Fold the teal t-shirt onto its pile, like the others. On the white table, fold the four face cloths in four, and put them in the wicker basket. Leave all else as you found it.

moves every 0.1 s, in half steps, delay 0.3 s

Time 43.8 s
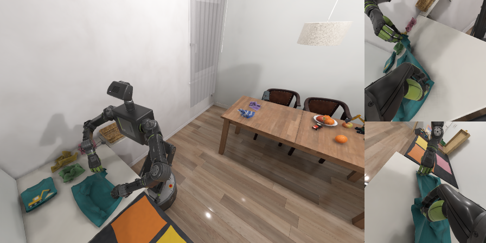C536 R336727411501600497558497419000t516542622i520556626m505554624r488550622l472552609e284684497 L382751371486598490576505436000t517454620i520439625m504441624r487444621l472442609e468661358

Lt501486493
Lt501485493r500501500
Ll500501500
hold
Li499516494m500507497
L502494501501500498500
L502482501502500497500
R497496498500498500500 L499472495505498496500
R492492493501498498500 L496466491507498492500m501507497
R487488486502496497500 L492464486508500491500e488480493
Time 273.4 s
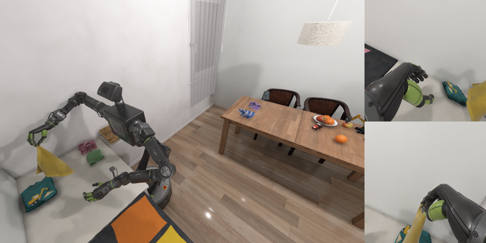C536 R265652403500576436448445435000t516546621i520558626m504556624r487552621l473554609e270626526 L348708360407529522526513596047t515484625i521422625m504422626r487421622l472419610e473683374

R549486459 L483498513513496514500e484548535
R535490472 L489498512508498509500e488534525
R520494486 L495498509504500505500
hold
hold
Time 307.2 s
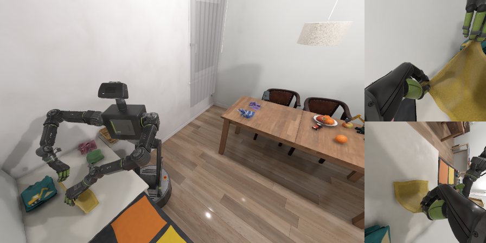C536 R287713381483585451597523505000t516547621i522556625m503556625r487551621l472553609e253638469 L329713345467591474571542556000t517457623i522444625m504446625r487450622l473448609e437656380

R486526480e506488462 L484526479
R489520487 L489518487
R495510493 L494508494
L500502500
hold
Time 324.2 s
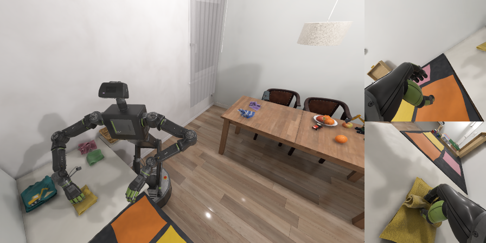C536 R313749369500600500581500441009t516539622i521562625m504563625r487560622l472560609e261671443 L420712351478591464548542577051t515486625i521420625m504420626r487419622l472418610e509657419

R501446503
R500446500i500489497
R500446500m500494499l500499500
R502446501
R501446503i499488496m500494498r501498500
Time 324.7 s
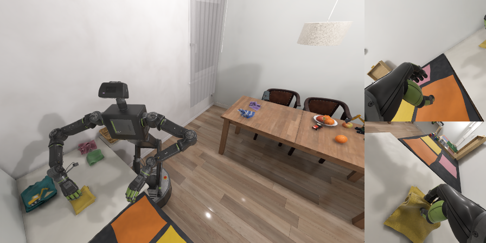C536 R313736369500600500581500441009t516539622i521562625m504562625r487558622l472560609e259667445 L420712351478591464548542577051t515486625i521420625m504420626r487419622l472418610e509657419

R501446503t501515494m500494498l501499500
R502446501
R502446501
R502448501
R499458502t501516494l500499500
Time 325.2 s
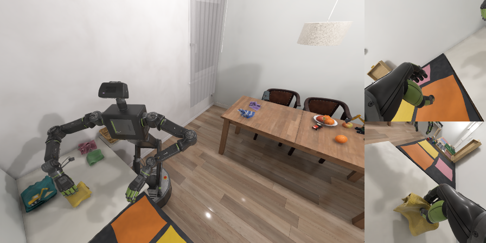C536 R313722369500600500581500441008t516538622i520562625m504561625r488557622l472559609e258662446 L420712351478591464548542577051t515486625i521420625m504420626r487419622l472418610e509657419

R501468503
R501482503i500488496r500499500
hold
hold
hold
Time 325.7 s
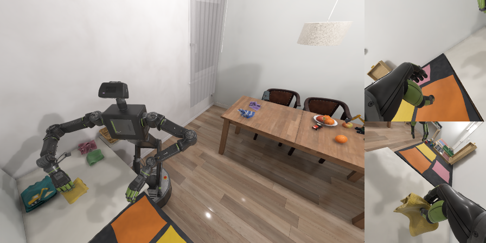C536 R313712369500600500581500441008t516538623i520562625m504561625r488557622l473558609e257658447 L420712351478591464548542577051t515486625i521420625m504420626r487419622l472418610e509657419

hold
hold
hold
hold
hold
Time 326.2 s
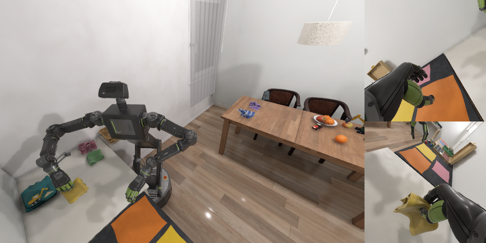C536 R312712369500600500581500441008t516538623i521562625m504561625r488557622l473557609e257658447 L420712351478591464548542577051t515486625i521420625m504420626r487419622l472418610e509657419

hold
hold
hold
hold
hold
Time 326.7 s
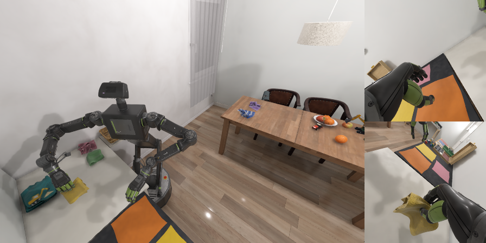C536 R312712369500600500581500441008t516538623i521562625m504561625r488557622l473557609e257658447 L420712351478591464548542577051t515486625i521420625m504420626r487419622l472418610e509657419

hold
hold
hold
hold
hold
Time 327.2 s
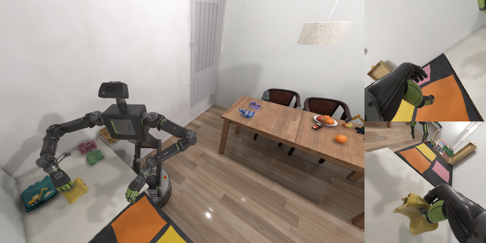C536 R313712369500600500581500441008t516538623i521562625m504561625r488557622l473557609e257658447 L420712351478591464548542577051t515486625i521420625m504420626r487419622l472418610e509657419

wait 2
B499501497
B496504486
B492509471
B488514455
B485517443
B483520434
B482522429
Rr500498499 B482522429
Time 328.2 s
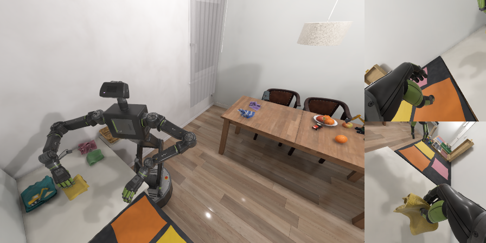C536 R308712377500600500576500435008t516538623i521562625m504561625r488557622l473557609e259658460 L413712351475591466554542573051t515486625i521420625m504420626r487419622l472418610e509657413

B483520434
B485517443
B488514454
B492509469
B497504485
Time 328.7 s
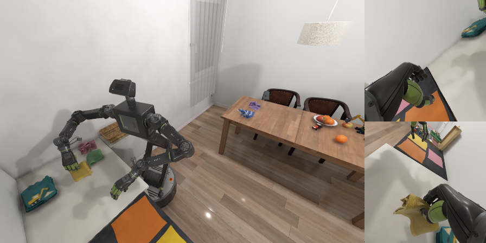C536 R299712408500600500558500418008t514538623i521561625m504561625r488557622l473557609e272658500 L395712357467591473570542557051t515486625i521420625m504420626r487419622l472418610e502657392

Rm501494497
hold
hold
hold
hold
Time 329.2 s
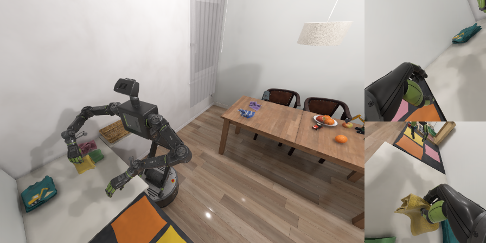C536 R298712421500600500549500413008t514538623i521561625m504561625r488557622l473557609e280658515 L388712360465591477576542550051t515486625i521420625m504420626r487419622l472418610e497657384

hold
hold
hold
hold
hold
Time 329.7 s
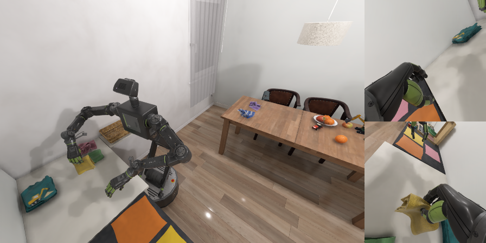C536 R297712420500600500549500413008t514538623i521561625m505562625r488557622l473557609e279658515 L388712360465591477576542550051t515486625i521420625m504420626r487419622l472418610e497657384

hold
hold
hold
hold
hold
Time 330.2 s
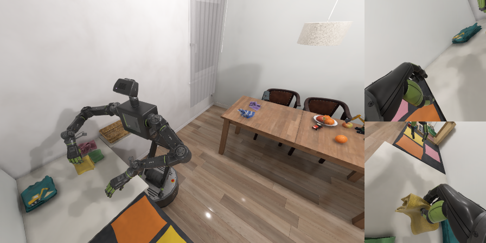C536 R297712420500600500549500413008t514538623i521561625m505562625r488557622l473557609e279658515 L388712360465591477576542550051t515486625i521420625m504420626r487419622l472418610e497657384

hold
hold
hold
hold
hold
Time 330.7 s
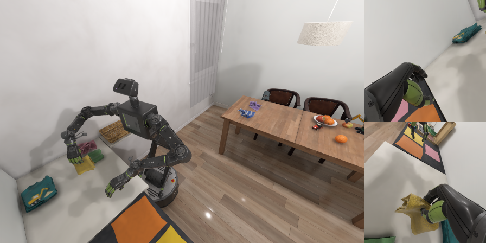C536 R297712420500600500549500413008t514538623i521561625m505562625r488557622l473557609e279658515 L388712360465591477576542550051t515486625i521420625m504420626r487419622l472418610e497657384

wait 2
R506500510503496502500
R510502519506494506500
R515506530510490510500
R519508539514486512500
R520510542515484511500
R520510542515484511500m500494498
R522510543516484512500
R522510543515484513500
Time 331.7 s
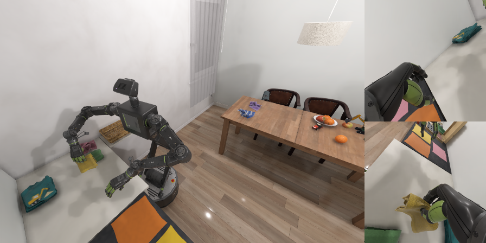C536 R300713426493600507555510417008t515538623i521561625m505561625r488557622l473557609e279658516 L388712360465591477576542550051t515486625i521420625m504420626r487419622l472418610e497657384

R522510543515484513500
R520512542516484512500
R520512542516486512500
R520510542515486511500t501518493
R518508533513488510500
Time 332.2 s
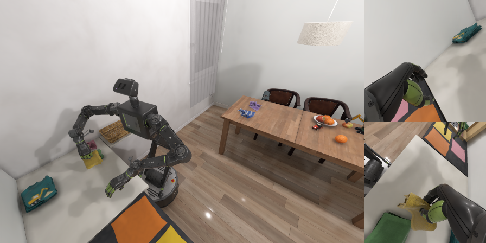C536 R305717438480596518565527429008t516537623i521560625m504560625r488556622l473557609e280657517 L388712360465591477576542550051t515486625i521420625m504420626r487419622l472418610e497657384

R514506524509490508500
R513508510506494506500
R516512496i500489497
R521518484503500502500t501518493
R525524480504500505500l500499500
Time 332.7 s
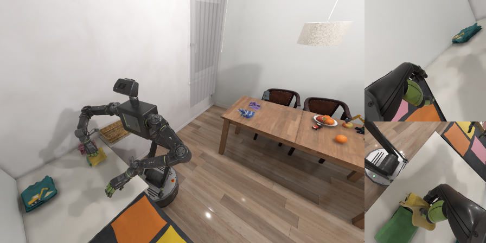C536 R308719447468591527569541441008t516537623i521560625m504560625r488556622l473557609e280658516 L388712360465591477576542550051t515486625i521420625m504420626r487419622l472418610e497657384

R529526478504500505500t501519493m500495498r500499500
R529526478504500505500
R528526479505500507500i499489496e502516448
R528528479505500507500m500494498r500499500l500499500e505518447
R528528479505500507500
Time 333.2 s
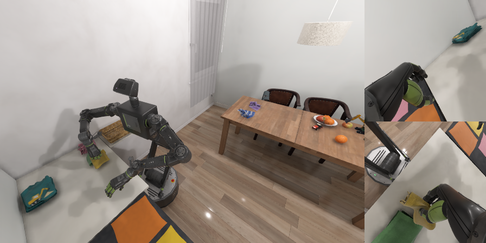C536 R314725443465589529568546443008t517536624i521559625m504559624r488555622l473557609e279663508 L388712360465591477576542550051t515486625i521420625m504420626r487419622l472418610e497657384

R528528479505500507500t501520492
R528528479505500507500r500499500
R528528479506500506500
R528526479506500506500
R528526479505500507500
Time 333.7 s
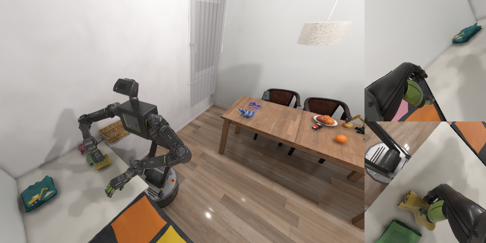C536 R321733438460585534565553446008t517536624i521559625m504558624r488554622l473556609e281669494 L388712360465591477576542550051t515486625i521420625m504420626r487419622l472418610e497657384

R528526479503500506500
R528526479503500506500e528534460
R528526479506500506500e534546464
R528524479506500506500e535546467
R522518483503500506500e529534473
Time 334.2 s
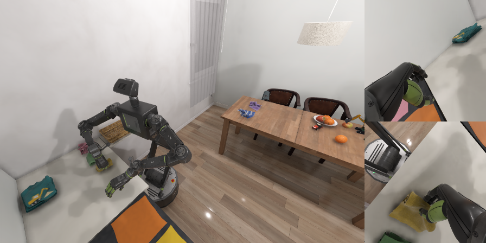C536 R328740432455581538562559448007t517536624i521558625m504558624r488554622l473556609e286675481 L388712360465591477576542550051t515486625i521420625m504420626r487419622l472418610e497657384

R516512488e523524481
R509506496
R503502499
hold
R499498502502500501500
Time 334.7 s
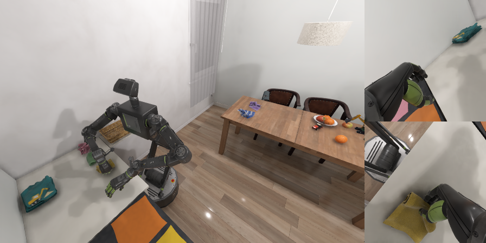C536 R334746426451577541559564450007t517536624i521558625m504558624r488554622l473556609e294685474 L388712359465591477576542550051t515486625i521420625m504420626r487419622l472418610e497657384

hold
hold
hold
hold
R496498502
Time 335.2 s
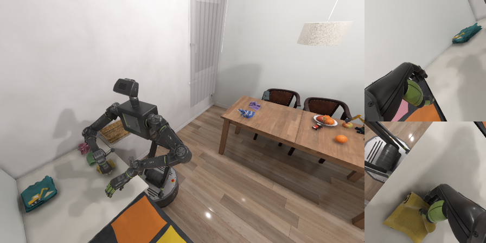C536 R335747426451576542559565451007t517536624i521558625m504558624r488554622l473556609e295686473 L388712359465591477576542550051t515486625i521420625m504420626r487419622l472418610e497657384

hold
hold
R499500502
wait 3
R499496502t501519493i499490497m500496499
R499492502t499508497i500497499m500501500r500505500l500505500
R499490502t499496500i500505500m500506501r500509500l499510500
R499492502t499494500i500506500m500506501r500509500l500509500
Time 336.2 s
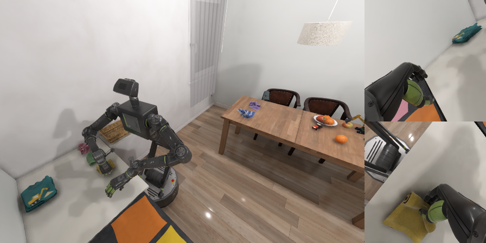C536 R334747426451576542559564451007t517536624i521558625m504558624r488554622l473556609e295686473 L388712360465591477576542550051t515486625i521420625m504420626r487419622l472418610e497657384

R501492503t498485500i500514500m500513500r500511500l500512500
R501492503t499490500i500508500m500506500r500506500l500506500
R499492502t499486500i500513500m500513500r500511500l500513500
R499494502t500492500i500507500m500508500r500511500l500511500
hold
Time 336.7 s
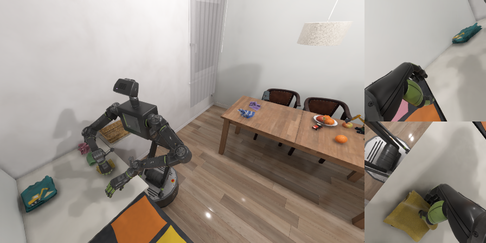C536 R334745426451576542558565451022t515529624i521566625m504566625r488564622l472566609e294685473 L388712359465591477576542550051t515486625i521420625m504420626r487419622l472418610e497657384

hold
R501498503
R502498501i500501500r500501500
R507494495r500501500
R516490488t500498500i500502500m500502500r500503500l500502500e516514488
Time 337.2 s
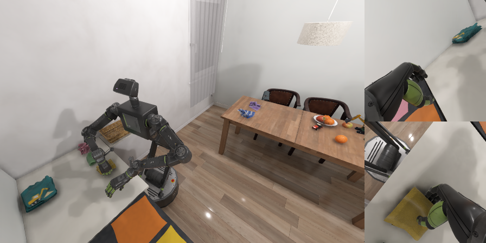C536 R334744426451576542558565451047t515516624i521578625m504578625r487578622l472580609e294685473 L388712359465591477576542550051t515486625i521420625m504420626r487419622l472418610e497657384

R527486481r500502500e527526481
R535482476498498499500e530526476
R528470479494498494500e518514485
R517456487490500490500e501500498
R508450493489500487500e492494507
